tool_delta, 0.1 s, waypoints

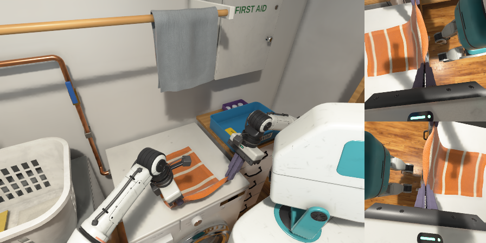R 193 638 485, -27 95 -14, -46 0 89, 4. L -8 638 379, 27 95 14, 46 0 -89, 4. Base. Camera 808, 0 60 80, 100 -1 0

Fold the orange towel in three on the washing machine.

R501547521499500500496 L486453516500500500496 B500500500
